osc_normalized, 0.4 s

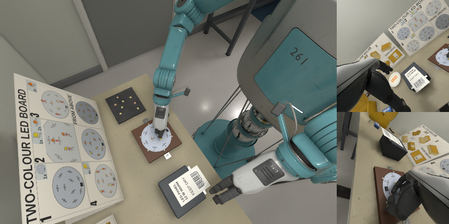R 428 -175 810, 0 0 -100, 70 72 0, 2, tips 17 33 106, 19 57 108, 7 44 66. L 397 100 1046, 0 0 -100, -100 0 0, 96, tips 15 12 123, 21 -106 124, 4 -106 125. Base. Camera 570 44 1484, -27 -36 -89, -85 53 4

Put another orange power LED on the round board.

[0.000, 0.000, 0.038, 0.000, 0.000, 0.000, 0.89, 0.000, 0.007, 0.000, 0.000, 0.000, 0.000, 0.000, 0.001, 0.027, 0.000, 0.000, 0.000, 0.000, 0.000, 0.000, -1.00, 0.000, 0.000, 0.000, 0.000, 0.000, 0.000, 0.000, 0.000, 0.000, 0.000, 0.000, 0.000]
